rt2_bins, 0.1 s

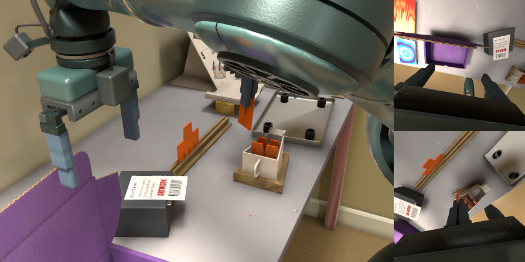R 403 -92 185, 11 -3 -99, -47 -88 -2, 2. L 429 331 288, 0 0 -100, 0 -100 0, 110. Base. Camera 110 656 555, 43 -76 -48, -88 -47 -4

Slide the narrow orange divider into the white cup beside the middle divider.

0 120 120 126 126 128 142 255 128 128 128 128 128 128 0 128 128 128
